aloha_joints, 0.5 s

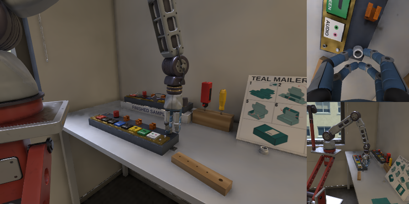R joints 86 49 114 1 17 -45, 263 -492 61, 0 0 -100, 75 -66 0, 21, tips 18 -18 147, 18 19 147, -18 7 143, -18 -6 143. Torso joints 513. Camera -221 -188 324, 88 -39 -25, -41 -91 -1
[1.493, 0.856, 1.993, 0.010, 0.293, -0.781, 0.16, 0.018, -0.018, 0.147, 0.018, 0.019, 0.147, -0.018, 0.007, 0.143, -0.018, -0.006, 0.143, 0.513]

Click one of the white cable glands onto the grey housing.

[1.492, 0.875, 1.986, 0.011, 0.279, -0.781, 0.00, 0.018, -0.006, 0.142, 0.018, 0.002, 0.140, -0.018, 0.002, 0.141, -0.018, 0.000, 0.140, 0.513]
